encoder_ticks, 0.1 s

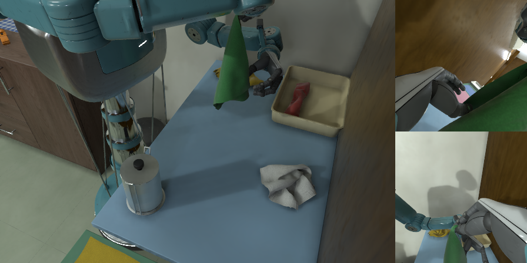R joints 94 5 -84 58 142 -67 -20, 427 121 1282, -59 29 -75, 26 95 16, 0, tips 13 46 124, 22 50 126, 4 48 126. L joints 18 16 -2 89 92 -65 12, 478 111 1109, -20 -96 -17, -98 21 -1, 35, tips 15 -21 125, 21 -71 125, 4 -72 125. Torso joints 460. Base. Camera 791 -495 1582, -45 55 -70, 77 63 0
3116,2105,1094,2704,3661,1283,1821,0,13,46,124,22,50,126,4,48,126,2249,2235,2020,3055,3098,1303,2185,35,15,-21,125,21,-71,125,4,-72,125,460,0,0,2048

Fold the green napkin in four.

3116,2105,1094,2704,3661,1283,1820,0,18,73,112,19,30,115,5,38,120,2249,2235,2020,3056,3097,1303,2186,35,15,-22,125,21,-72,126,4,-72,126,460,0,0,2048
